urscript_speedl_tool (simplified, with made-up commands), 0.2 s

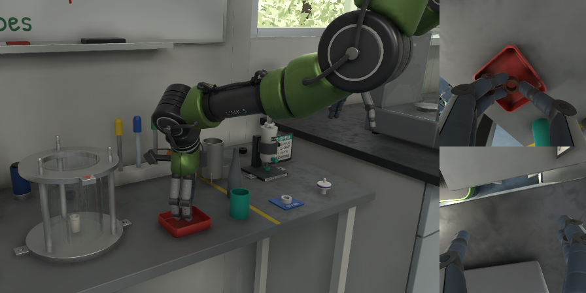R 388 291 1201, 0 100 0, -49 0 87, 126, tips 0 -75 146, 12 74 147, -12 74 147. L -60 404 813, -1 100 -5, 17 5 98, 13, tips 0 16 145, 12 -14 146, -12 -14 146. Base. Camera 436, 1 31 95, 100 -3 0

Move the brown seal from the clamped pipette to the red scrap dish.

right: speedl(in_tool([0.000, 0.000, 0.000, 0.00, 0.00, 0.00]), a=5)
right: rq_move(0)
right: set_thumb([0.000, 0.000, 0.000])
right: set_index([0.000, 0.000, 0.000])
right: set_middle([0.000, 0.000, 0.000])
left: speedl(in_tool([0.002, 0.002, 0.024, 0.00, 0.00, 0.00]), a=5)
left: rq_move(255)
left: set_thumb([0.000, 0.000, 0.000])
left: set_index([0.000, 0.000, 0.000])
left: set_middle([0.000, 0.000, 0.000])
set_base([0.000, 0.000, 0.00])
